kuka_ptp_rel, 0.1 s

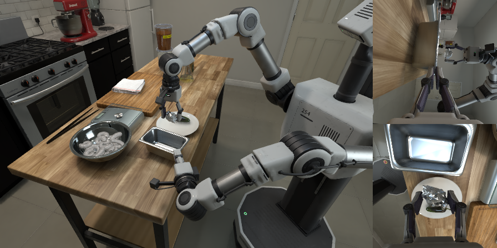R joints 149 12 86 -11 -61 -45, 584 -335 110, 1 1 -100, 70 -72 0, 56. L joints 107 -19 49 93 -87 -32, 637 -164 65, -25 -97 -9, -2 -8 100, 3. Torso joints 541. Camera 860 332 596, -37 -72 -59, -89 45 2

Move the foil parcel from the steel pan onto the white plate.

R: PTP_REL {A1 -0.21, A2 1.64, A3 2.26, A4 -2.23, A5 2.35, A6 2.97}
R: GRIP(51.9)
L: PTP_REL {A1 -0.13, A2 0.06, A3 -0.21, A4 -0.05, A5 -0.02, A6 0.11}
L: GRIP(0.0)
